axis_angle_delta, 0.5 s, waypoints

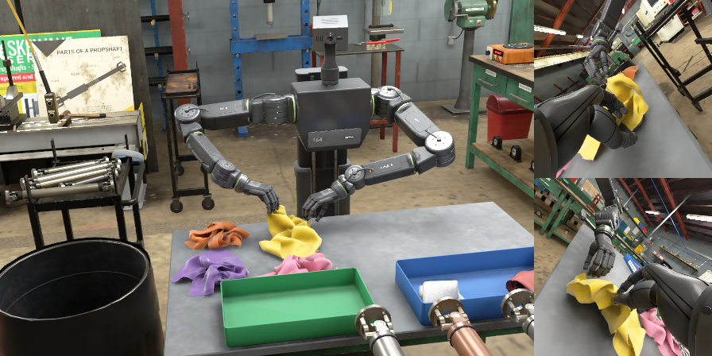R 363 -266 914, 17 38 -91, 37 83 41, 0, tips 15 41 104, 17 53 106, 3 40 106, -11 41 102, -23 42 92. L 337 -130 856, 7 -38 -92, -17 91 -39, 34, tips 13 -16 104, 17 -62 106, 3 -63 105, -10 -63 102, -23 -65 92. Base. Camera 2143 -459 1735, -92 9 -37, 12 99 -4

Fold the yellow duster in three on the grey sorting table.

right position: 0.0 0.0 0.0; rotation: 0.95 -0.28 0.12 0.3; thumb: -0.1 1.4 -0.6; index: 0.0 -0.8 -0.2; middle: 0.1 -0.6 -0.3; ring: 0.0 0.0 0.0; little: 0.0 0.0 0.0
left position: 0.0 -0.5 -1.4; rotation: -0.97 -0.23 -0.10 1.4; thumb: 0.0 0.0 0.0; ring: 0.0 0.0 0.0; little: 0.0 0.0 0.0
base: 0.0 0.0 0.0
